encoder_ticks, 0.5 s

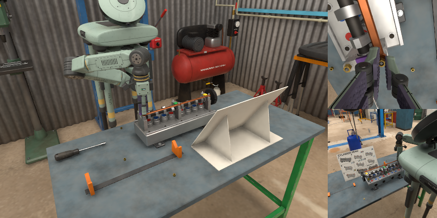R joints 85 112 -64 120 -58 100 150, 563 -108 183, 0 -1 -100, 96 -29 0, 7. Torso joints 603. Base. Camera 1372 -467 652, -77 44 -47, 51 86 -3
3019,3323,1322,3416,1391,3182,3753,7,603,0,0,2048

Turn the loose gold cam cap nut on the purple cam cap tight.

3022,3328,1320,3416,1393,3177,3776,15,603,0,0,2048
